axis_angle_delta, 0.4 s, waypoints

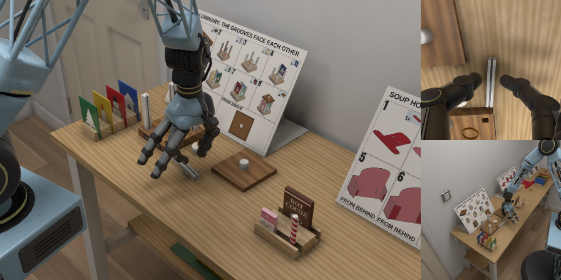R 564 -79 76, 2 -1 -100, -92 38 -2, 26, tips 0 -26 176, 30 120 161, 0 24 178, -30 124 157. Camera -317 -746 875, 68 47 -57, 57 -82 -1

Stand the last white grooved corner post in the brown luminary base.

position: -0.1 -0.1 -2.6; rotation: -0.15 0.45 -0.88 1.3; gripper: 2.7; thumb: 0.0 -0.1 0.0; index: 0.0 0.5 -0.4; middle: 0.0 0.0 0.0; ring: 0.0 0.0 0.0
